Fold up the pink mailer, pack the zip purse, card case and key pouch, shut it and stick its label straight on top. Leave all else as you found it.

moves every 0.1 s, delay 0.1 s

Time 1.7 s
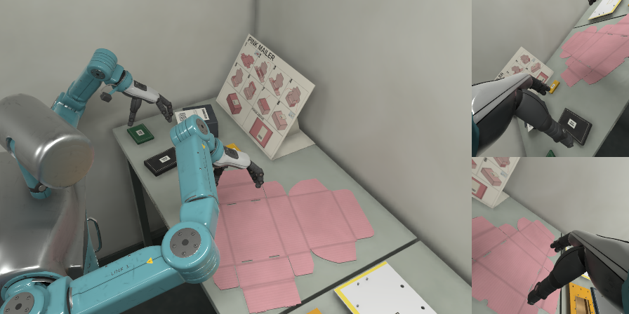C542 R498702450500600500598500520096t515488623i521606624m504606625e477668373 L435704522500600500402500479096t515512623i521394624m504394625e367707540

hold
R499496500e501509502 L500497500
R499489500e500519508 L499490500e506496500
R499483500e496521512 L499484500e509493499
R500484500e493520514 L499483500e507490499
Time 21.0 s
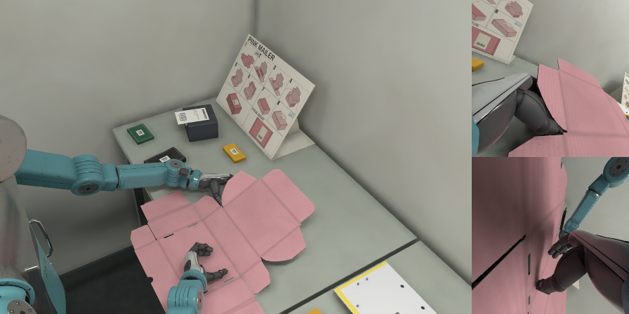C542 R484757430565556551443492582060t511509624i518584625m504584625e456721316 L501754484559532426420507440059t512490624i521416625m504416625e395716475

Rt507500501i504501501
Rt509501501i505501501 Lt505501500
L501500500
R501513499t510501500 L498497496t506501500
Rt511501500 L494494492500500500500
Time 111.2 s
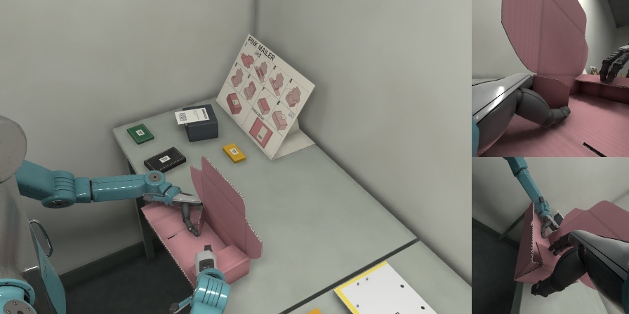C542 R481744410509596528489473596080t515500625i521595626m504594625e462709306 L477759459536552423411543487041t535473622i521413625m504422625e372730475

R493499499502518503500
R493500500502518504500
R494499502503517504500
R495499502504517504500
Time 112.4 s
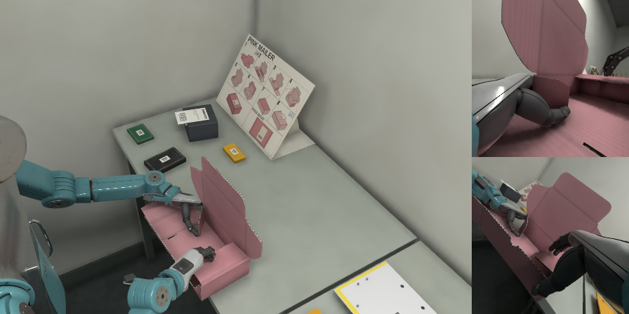C542 R474742412517592534559463571080t515499624i521594625m504594625e440730310 L476759459536552423411543487041t535473622i521413625m504422625e372730475

R510501510500505500500e500504515
R509501508500503500500
R507501506
hold
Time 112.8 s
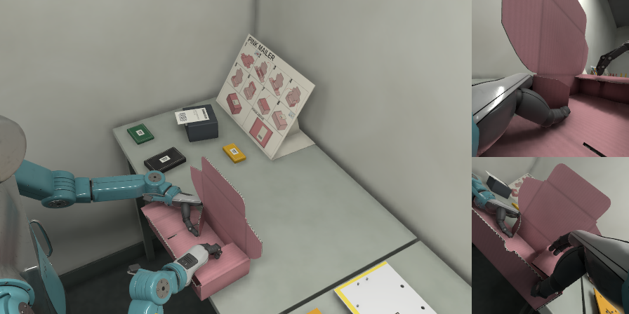C542 R477742415519592533565463566082t515497624i521594625m504594625e440732316 L476759459536552423411543487041t535473622i521413625m504422625e372730475

R502501502500501500500t501503500
R501501501
R501501501500500500500t501504500
Rt501504501
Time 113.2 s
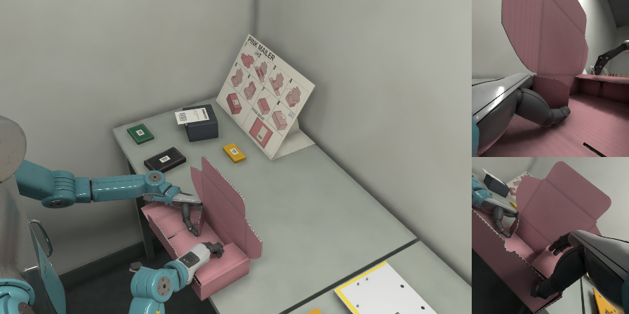C542 R478742416520592533566463565082t515497624i521594625m504594625e440732317 L476759459536552423411543487041t535473622i521413625m504422625e372730475

Rt501505501
hold
R499501500
R496501498t501505501
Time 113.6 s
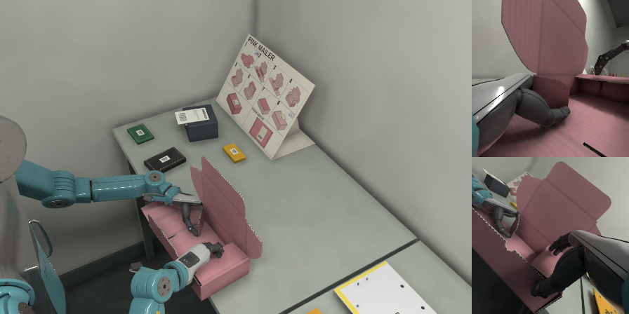C542 R478742416520592533566463566081t515498624i521594625m504594625e440732317 L477759459536552423411543487041t535473622i521413625m504422625e372730475

R493501495
R491501493
R490501493
R490501493t500501500
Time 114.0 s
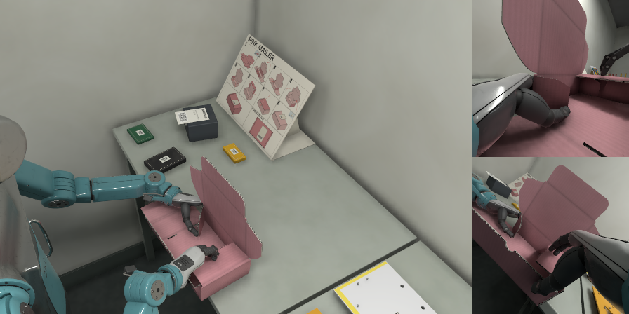C542 R475742414520592533566462565078t516502625i521594625m504594625e438732314 L477759459536552423411543487041t535473622i521413625m504422625e372730475

R491502493499500501500t500498499
R491502493t500497499
R490501493
R489501493
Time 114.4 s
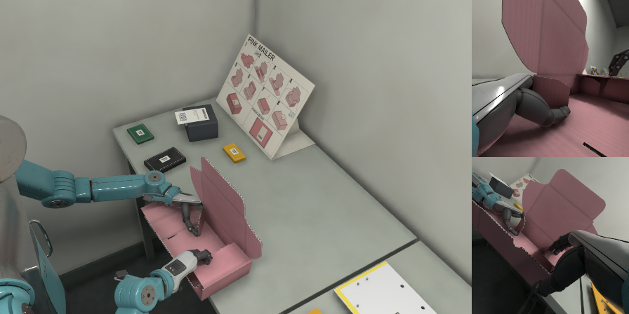C542 R470742410520592533566463566079t516501624i521594625m504595625e435733311 L476759459536552423411543487041t535473622i521413625m504422625e372730475

R490501494
R491502494t500499500m500498500
R491502493
R490502493499500501500
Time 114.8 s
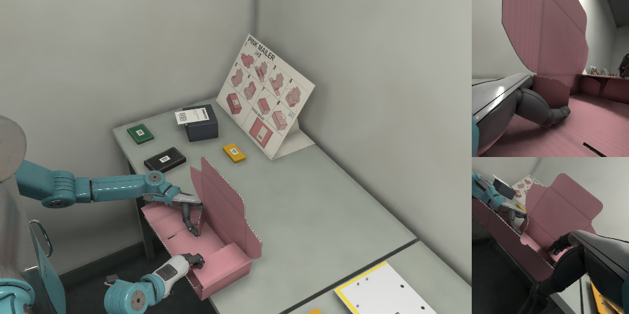C542 R465742407519593533566463566080t515499624i521594625m504595625e432733308 L476759459536552423411543487041t535473622i521413625m504422625e372730475

R490502494498500501500
R491504495497500501500m500497500
R493509498493499501500
R496514501488498502500m500495500
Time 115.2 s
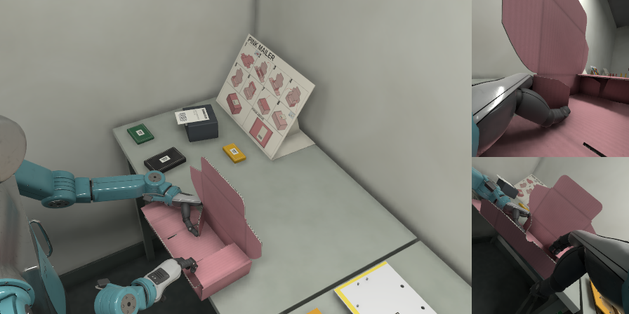C542 R461742404519593530566465567082t515499624i521594625m504598625e429733306 L476759459536552423411543487041t535473622i521413625m504422625e372730475

R499518501485496503500m500492501
R502520499484495504500m500490501
R503514498487494503500i500497501m500493501
R503511498490495502500i500495501
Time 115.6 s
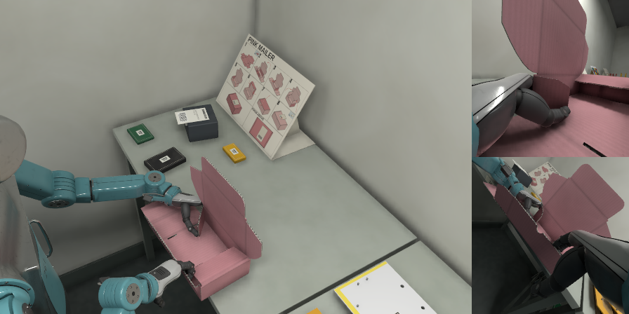C542 R460747404516598514562479576081t515499624i521598624m504592625e434733311 L476759459536552423411543487041t535473622i521413625m504422625e372730475

R502512498i500494501
R502511498495499503500i500492501m500498501
Ri500492502m500499502
Ri500491502
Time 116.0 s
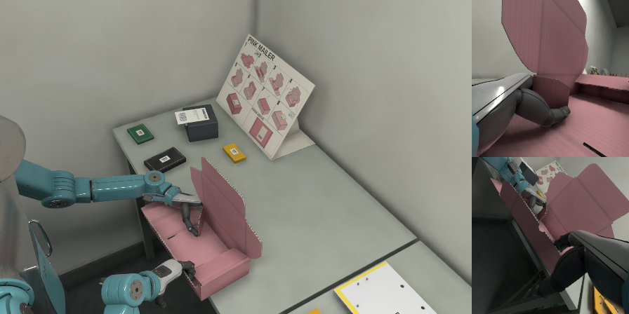C542 R461747403516598510559482579081t515499624i521599624m504592624e437732312 L476759459536552423411543487041t535473622i521413625m504422625e372730475

Ri500490502m499500502
R500507498i500489502
R500503498i500488502m499501502
R501496499497500503500m499501501
R502489499i501487502
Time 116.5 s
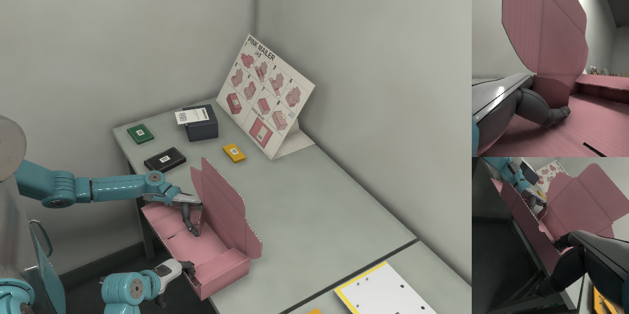C542 R461747403516598509559483579082t515499624i521599625m504592626e437733313 L476759459536552423411543487041t536473622i521413625m504422625e372730475

R505484500501501501500i501487501m499502499
R510483502504502500500i501488501
R519488504509503499500e505495493
R527494506514504499500i499500500m499507500
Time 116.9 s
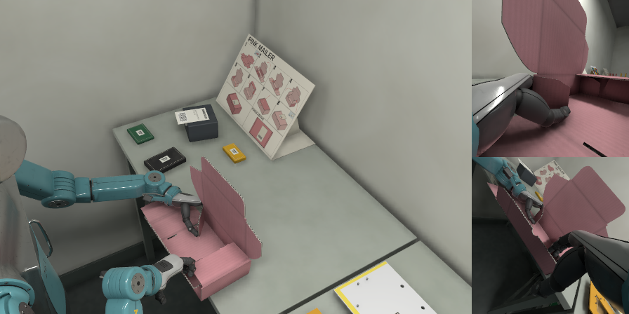C542 R462741403514598510560483578074t515499624i522587626m504589626e440732315 L476759459536552423411543487041t536473622i521413625m504422625e372730475

R530498507516505498500i499507499m499510500
R529499508515505497500i500509499m499514500
R526502510510504498500m499517500
R522505513506502499500i501508499m500518499
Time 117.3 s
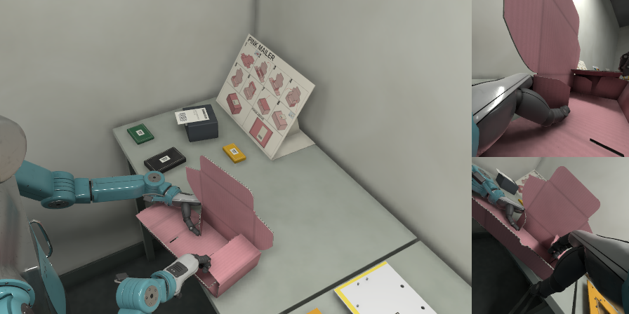C542 R471740405517595526564469570072t515499624i521587626m504585625e438731309 L477759460538552424411543485041t536472622i519411625m504421625e372731475

R515505515503501499500i501509499m500518499
R509503517501500500500i501510499m501518499
R505501518i501510498m501517499
R504500518500499500500i501511498m502517499
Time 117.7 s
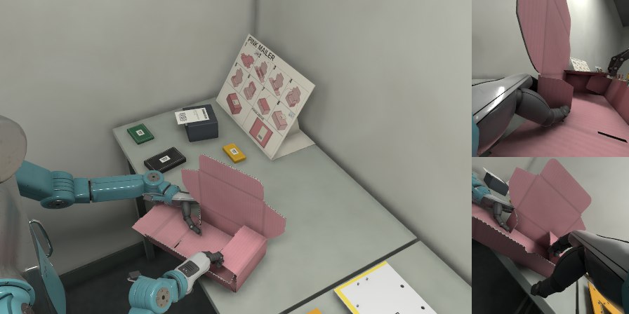C542 R478742410519593532566464565076t515499624i520590626m502591625e438732312 L477759462540552425412543482043t536472622i517409625m503419625e371731475

R502501516499499500500i500502499 L495516489504506500500
R500500514i500497501m503518499
R499500512i500495501m507519499 L494516488
Rm509520499
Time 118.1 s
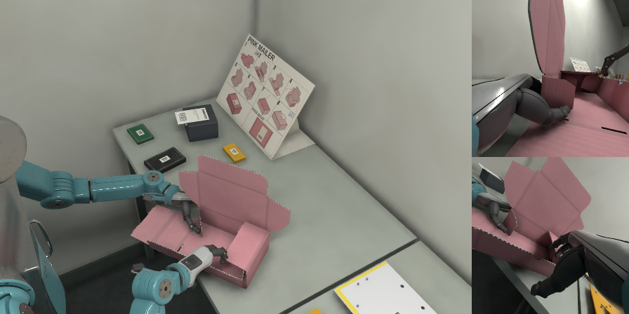C542 R480742413520593531568464564080t515499624i521598624m499591625e438733317 L477759462541552425412543482043t536472622i516409624m503419625e371731475

Rm510520499
Rm511521499
Rm511521499
Rm512521498
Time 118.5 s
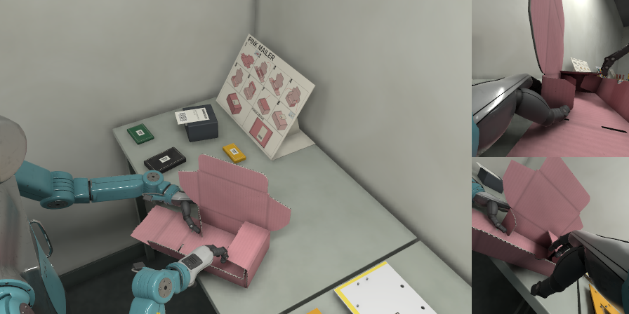C542 R480742414521593531568464563079t515499624i521594625m499592625e438734318 L477759462541552425412543482043t536472622i516409624m503419625e371731475

Rm513520498
R497501509500495501500
Rm512520497
Rm512520497
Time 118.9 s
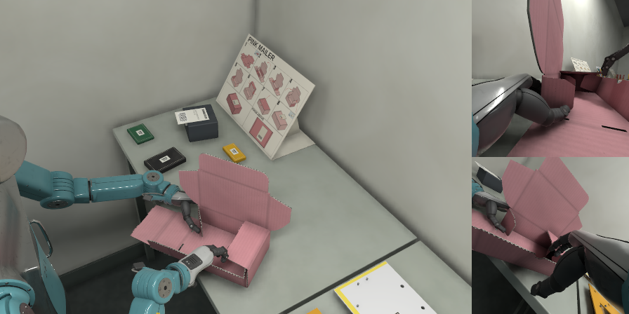C542 R480742414521593531568464563080t515499624i521594625m502593626e438734318 L477759463541552425412543482043t536472622i516409624m503419625e371731475

Rm504507498
Rm495488501
Rm493484502
Rm494488501
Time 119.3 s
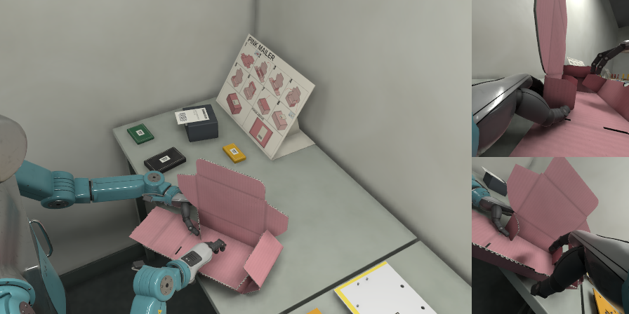C542 R479742416519593532566464566087t515499624i521594625m510607624e439733319 L476759460538552423411543485041t536472622i519411625m504421625e372731475

Rm497494501
R502501501499500501500t500505500i500495500
R505503500497498502500t500511500i500490500m499493500
R508506499493495503500t500514500i500487500m499488500
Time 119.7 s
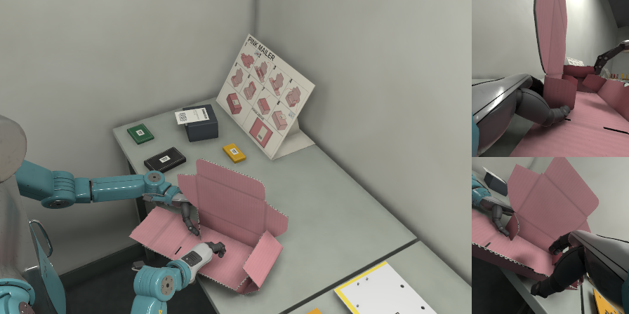C542 R479742416519593531566464566080t515499624i521594625m505595625e440733319 L476759460537552423411543486041t536472622i519411625m504421625e372731475

R512509498489493504500t500513500i500487500m500488500
R514511499487491505500t500511500i500493500m500488500
R516511498486491506500t500503500i500495500m500490500
R516511498487491506500t500504500i500493500
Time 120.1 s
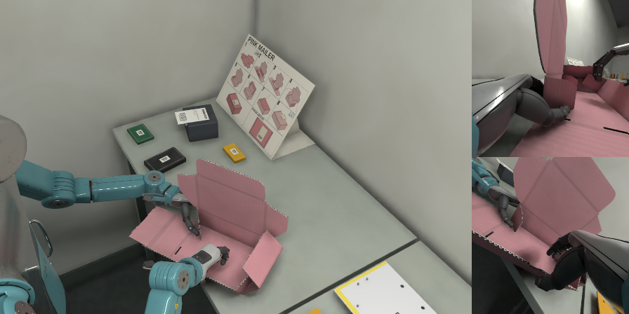C542 R483745415511598519561479577050t516515624i521578625m504581625e448728320 L476759460537552423411543486041t536472622i519411625m504421625e372731475

R514510500489492505500t500508500i500489500m500491500
R512509501491493504500t500503500i500495500m500495500
R509506501494495503500t500503500i500496500m500495500
R506504501497497502500t499497500i500496500m500495500
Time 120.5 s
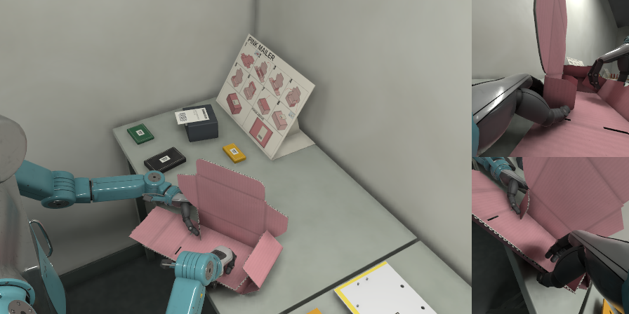C542 R489749413502600503552497585034t516521624i521569625m504571625e456723325 L476759460537552423411543486041t536472622i519411625m504421625e372731475

R503503501m500495500
Ri500496500m500495500
Ri500496500m500495500
Ri500496500m500495500
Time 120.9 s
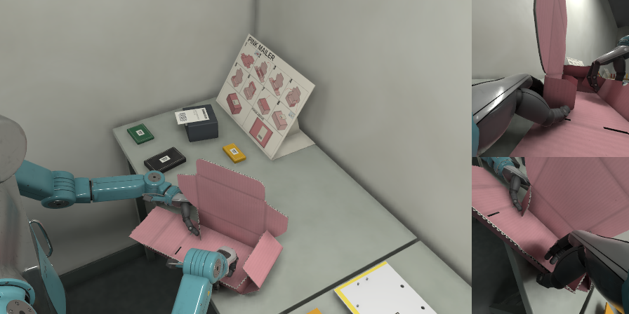C542 R490750413500600500550500587033t515518624i521566625m504566625e457722326 L476759460537552423411543486041t536472622i519411625m504421625e372731475

Ri500495500m500495500
Ri500495500m500495500
Ri500495500m500495500
Ri500495500m500495500
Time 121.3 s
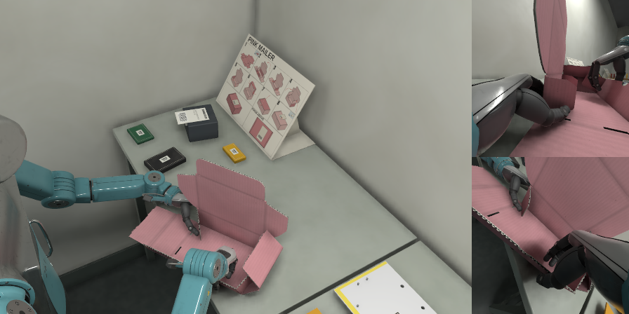C542 R490750414500600500550500587027t515518624i521560625m504560625e457722326 L476759460537552423411543486041t536472622i519411625m504421625e372731475

Ri500495500m500495500
Ri500495500m500495500
Ri500495500m500495500
Rt501508499i500498499m500499499
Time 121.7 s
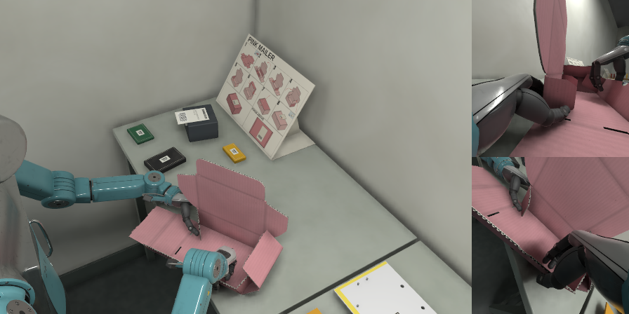C542 R490750414500600500550500587021t515518624i521554626m504553626e457722326 L476759460537552423411543486041t536472622i519411625m504421625e372731475

Rt501518497i499493496m500497497
Rt502528493i498487493m501495496
Rt503529491i498486492m501493496
Rt502521492
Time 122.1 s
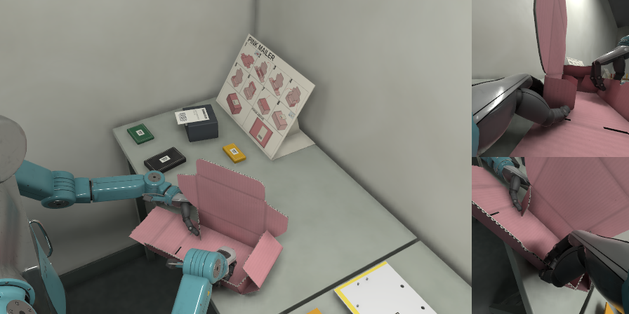C542 R490750413500600500550500587006t515528623i521548623m504550624e457722326 L476759460537552423411543486041t536472622i519411625m504421625e372731475

Rt502522492i499485494m500493498
Ri496486494
R500501500502500499500t500511497i497493497m500497499
R500502498504500498500t500501500i502500499m500501499
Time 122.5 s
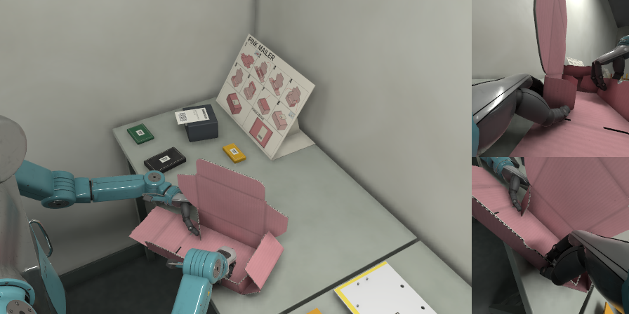C542 R490750413500600501550500587000t516533623i521545623m505546623e457722326 L476759460537552423411543486041t536472622i519411625m504421625e372731475

R499502496507500496500t501500499i503502499m500502499
R498503495511500494500t500499499i501503499m500503499
R497502494513500493500t500499499i501503499m500503500
R497502494512500493500t500498501i501504501m500505502
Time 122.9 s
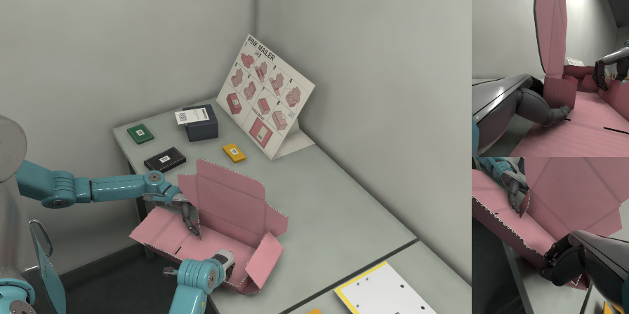C542 R489751412506599511549487586002t516531623i524547622m505548622e453724320 L476759460537552423411543486041t536472622i519411625m504421625e372731475

R499501496510500495500t499500501i497508503m499505503
R500501498506500497500t500512498i497500501m500501501
R500501499t499503501i497503502m500501502
Rt500503501i499499501m500498501
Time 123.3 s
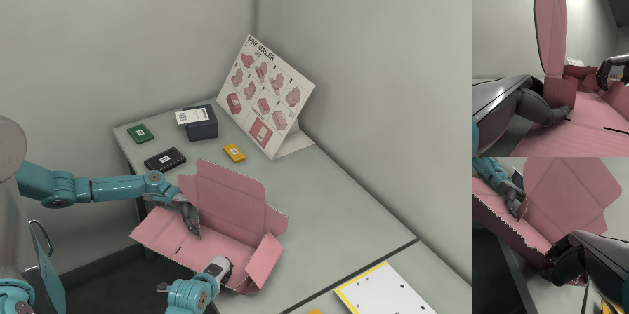C542 R489751411514596525548471583006t516532623i522553624m504553624e447726312 L476759460537552423411543486041t536472622i519411625m504421625e372731475

Rt500495502i500499502
Rt500502500i500499500m500499500
Rt501516496i499491496m500495498
Rt500503500i500497499m500499500
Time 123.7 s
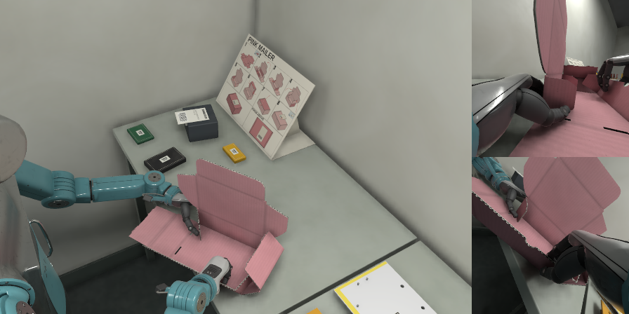C542 R488751411514596525548471583005t515532624i521553626m504551625e447726312 L476759460537552423411543486041t536472622i519411625m504421625e372731475

Rt500504499i500494498m500499499
Rt501514495i499486495m500495497
Rt503526488i498479490m501491495
Rt504529487i497479490m501491495
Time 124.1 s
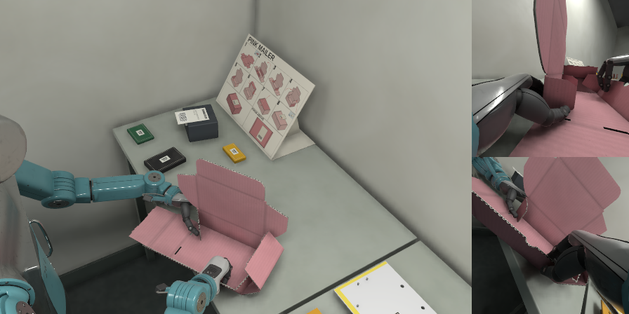C542 R488751411514596525548471583000t515535624i522549625m504550625e447726312 L476759460537552423411543486041t536472622i519411625m504421625e372731475

Rt504530487i496479489m501491496
hold
hold
hold
L496511496
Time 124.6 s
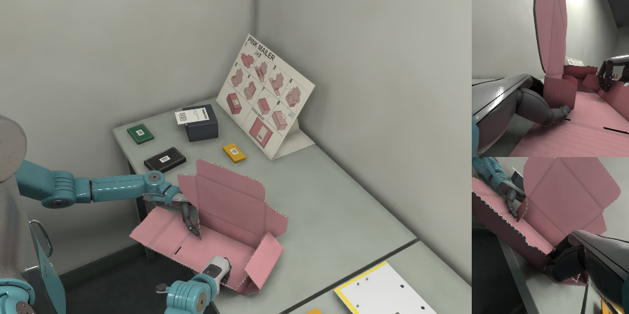C542 R489751411515596525548471583000t516536624i522548625m505549625e447726312 L476759460537552423411543486041t536472622i519411625m504421625e372730475

L496507497
L497500498
L497494499
R499501500500501500500 L498491500
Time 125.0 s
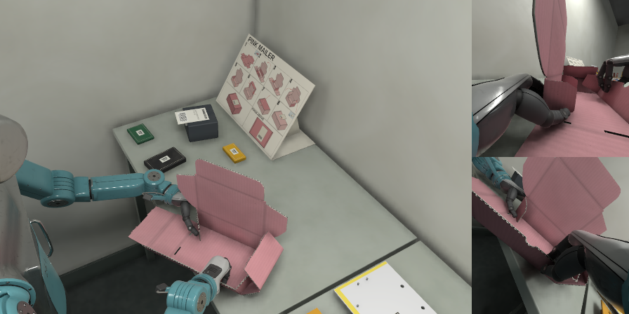C542 R489751411514596525548471583000t516536624i522548625m505549625e447727312 L476757460537553424410542486044t531477623i518414625m504422625e371731476

R497501501500503500500 L499491501501501499500
R492502501500505500500 L500494502501501500500
R488502502500507500500 L501498503500500500500
R486502502500509500500 L503500503500500500500
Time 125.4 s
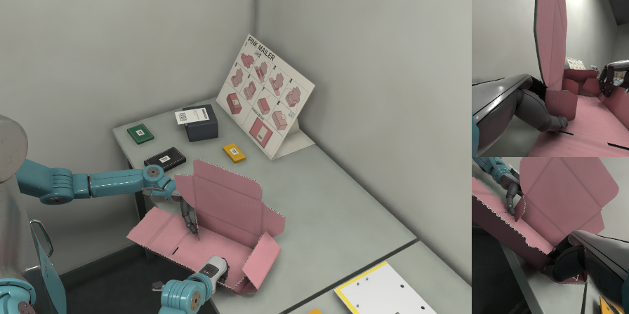C542 R486751411516596524552471580000t515536624i522548625m505549625e445728312 L476754461536554424410542487051t520486625i520419625m504422625e370730477

R485501502500510501500 L503501502500500501500
R485502503500510501500 L503502501500500501500i501501500
R485502503500509500500 L503502500499499501500
R485502504500509500500 L503502500499499501500
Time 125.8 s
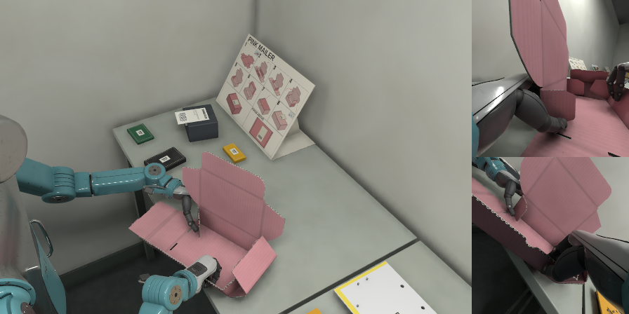C542 R481751411519596522563471572000t515536624i522547625m505549625e438733316 L478754462536554424410541486052t518487625i520419626m504422625e371729478

R485502504500509500500t505530486i497481490m500491495 L503502500
R485502505500509501500e484508513 L503502499500499501500
R485502505500509501500e484508513
R485502505500509500500e482508515 L502501498499499501500
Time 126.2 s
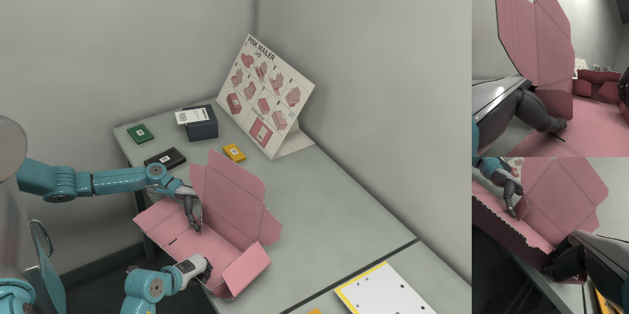C542 R475750413522596519572471563000t515536624i521548625m506549625e430737321 L479754462536554424409539485051t517486625i521419625m504422625e372728478

R485502505500509500500e481508516 L503502499499499502500
R485502506500510500500e481507516 L503502499
R486502506500510501500 L503502498500499501500t498505500i500496500m500494500
R487502506500508501500 L502502497500499501500
